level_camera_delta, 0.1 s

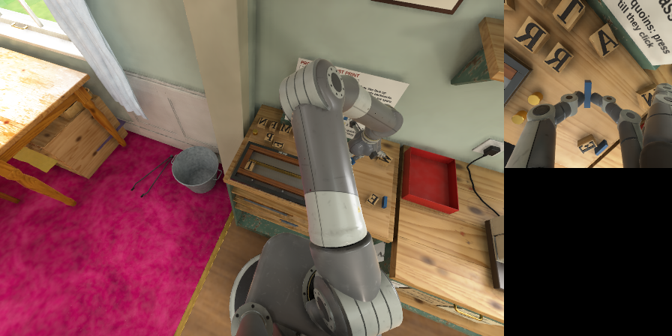R 437 790 500, 9 99 12, 95 -12 29, 9, tips 0 -18 176, 30 118 163, 0 14 178, -30 120 161. Base. Camera 879, 0 87 50, 100 0 0

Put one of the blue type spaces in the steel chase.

R450498487499511500491t500502499i500502499m500497499r500500500
